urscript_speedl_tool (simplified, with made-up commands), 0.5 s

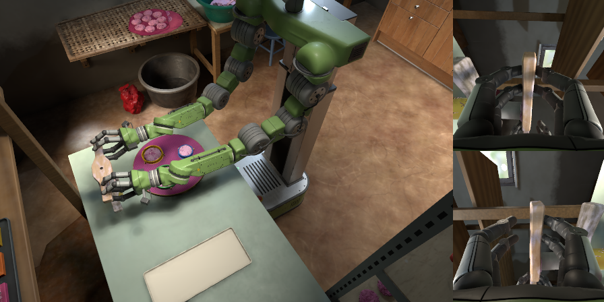R -469 868 653, -90 0 -44, 0 100 0, 39, tips 18 -26 147, 18 29 147, -18 28 147, -18 -26 147. L -405 878 489, -96 0 -28, 0 -100 0, 12, tips 18 14 143, 18 -14 143, -18 -14 143, -18 14 143. Base. Camera 1071, 0 80 60, 100 0 0

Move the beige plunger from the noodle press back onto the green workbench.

right: speedl(in_tool([0.000, -0.042, 0.001, 0.00, 0.00, 0.00]), a=5)
right: rq_move(184)
right: set_thumb([0.000, 0.000, 0.000])
right: set_index([0.000, -0.005, -0.001])
right: set_middle([0.000, -0.002, -0.002])
right: set_ring([0.000, 0.000, 0.000])
left: speedl(in_tool([0.000, 0.043, 0.001, 0.00, 0.00, 0.00]), a=5)
left: rq_move(255)
left: set_thumb([0.000, 0.000, 0.000])
left: set_index([0.000, 0.000, 0.000])
left: set_middle([0.000, 0.000, 0.000])
left: set_ring([0.000, 0.000, 0.000])
set_base([0.000, 0.000, 0.000])
